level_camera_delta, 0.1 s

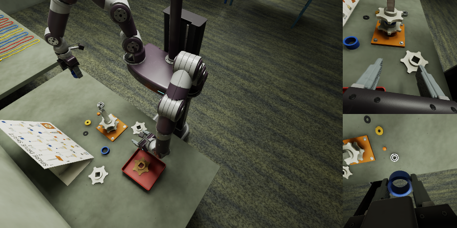R -507 687 674, 0 100 -1, -80 1 60, 47. L -151 894 380, -61 57 55, 67 1 74, 72. Base. Camera 1001, 4 85 52, 100 -4 0

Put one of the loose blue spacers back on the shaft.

R500500500500500500490 L554514481500497499500
